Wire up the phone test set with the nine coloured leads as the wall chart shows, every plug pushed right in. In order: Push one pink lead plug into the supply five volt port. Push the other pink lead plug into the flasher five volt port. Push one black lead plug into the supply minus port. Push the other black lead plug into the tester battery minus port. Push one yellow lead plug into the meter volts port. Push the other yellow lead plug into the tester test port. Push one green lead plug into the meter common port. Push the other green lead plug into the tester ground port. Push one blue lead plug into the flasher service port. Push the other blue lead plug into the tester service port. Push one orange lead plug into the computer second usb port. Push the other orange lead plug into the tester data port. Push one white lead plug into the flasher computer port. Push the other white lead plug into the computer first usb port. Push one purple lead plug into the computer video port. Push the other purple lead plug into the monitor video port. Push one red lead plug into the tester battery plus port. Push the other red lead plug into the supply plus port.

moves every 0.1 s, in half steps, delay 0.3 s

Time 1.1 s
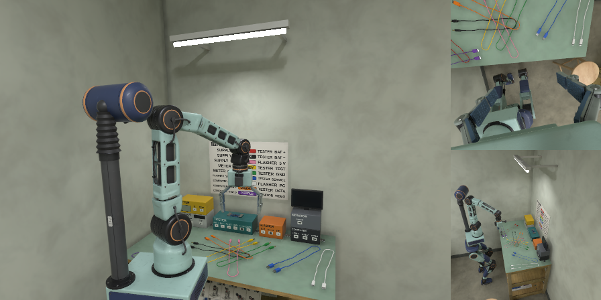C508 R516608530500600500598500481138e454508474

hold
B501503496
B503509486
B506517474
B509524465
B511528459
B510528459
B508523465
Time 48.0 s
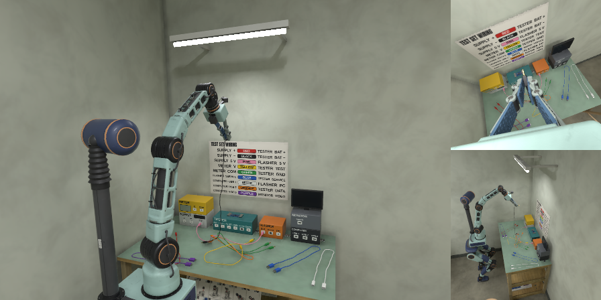C508 R502532599532575558587500451010e449535498

R498406497529500482500
R500410500531500484500
R499410498532500483500
R500412497532500483500
R500414497532500483500
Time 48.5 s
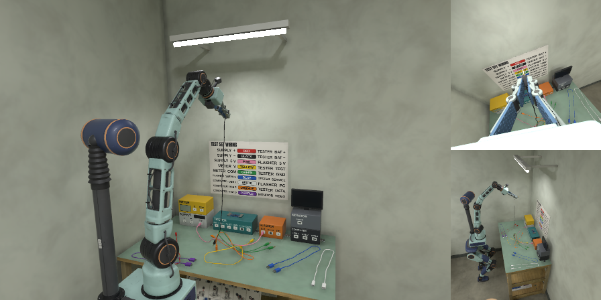C508 R501505598541552575588500452010e446535494

R500428500527500486500
R498448501520500490500
R500472500511500494500
R500490500
hold
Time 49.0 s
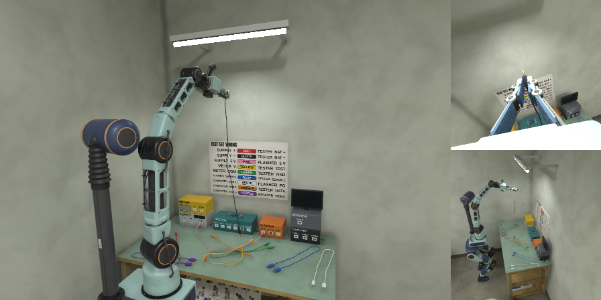C508 R501481597547521586588501452010e441534488

hold
hold
hold
hold
hold
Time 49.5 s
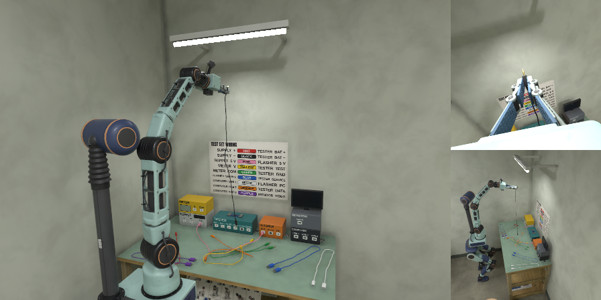C508 R501479597547518586588501452010e440534488

hold
hold
hold
hold
hold
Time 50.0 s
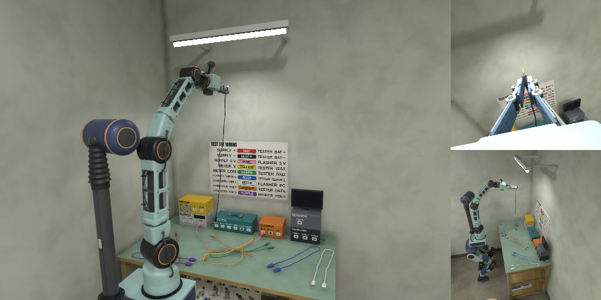C508 R501479597547518586588501452010e440534488

hold
hold
hold
hold
hold
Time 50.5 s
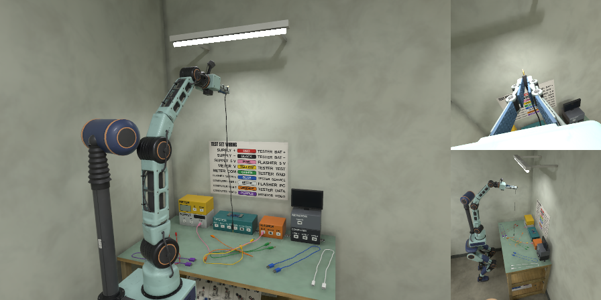C508 R501479597547518586588501452010e440534488

hold
hold
hold
hold
hold
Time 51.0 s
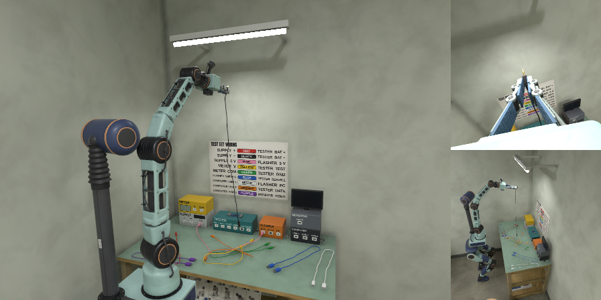C508 R501479597547518586588501452010e440534488

hold
hold
hold
hold
hold
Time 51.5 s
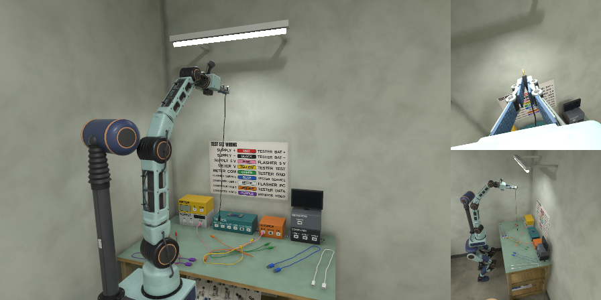C508 R501479597547518586588501452010e440534488

hold
hold
hold
hold
hold
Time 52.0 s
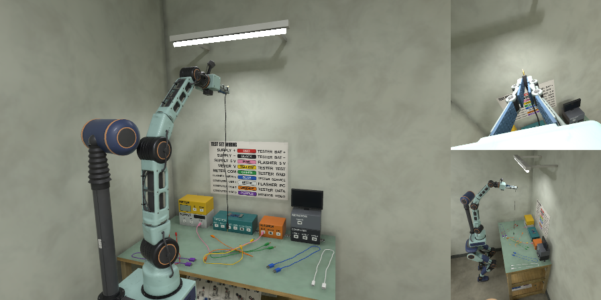C508 R501479597547518586588501452010e440534488

hold
hold
hold
hold
hold
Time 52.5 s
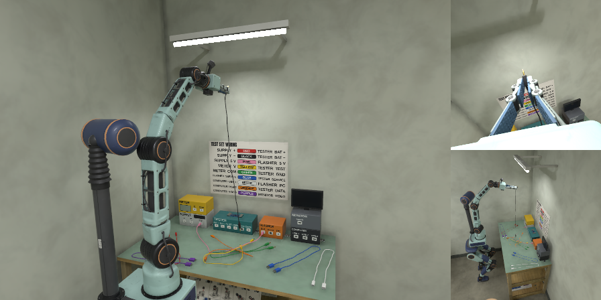C508 R501479597547518586588501452010e440534488

hold
hold
hold
hold
hold
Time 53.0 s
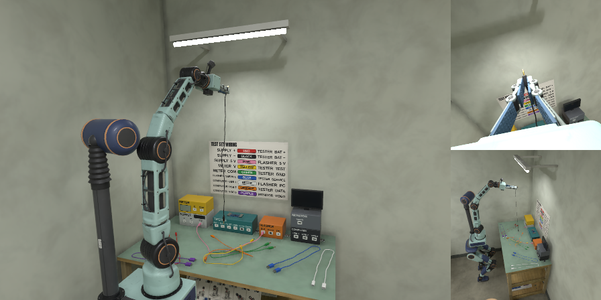C508 R501479597547518586588501452010e440534488

hold
hold
hold
hold
hold
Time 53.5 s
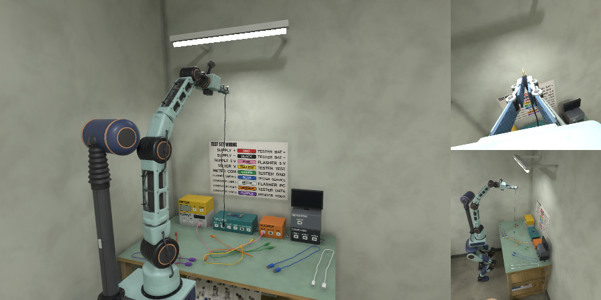C508 R501479597547518586588501452010e440534488

hold
hold
hold
hold
hold
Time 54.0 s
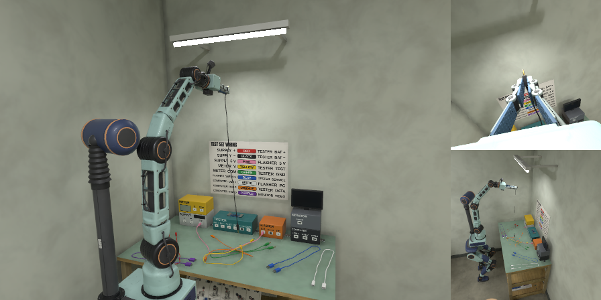C508 R501479597547518586588501452010e440534488

hold
hold
hold
hold
hold
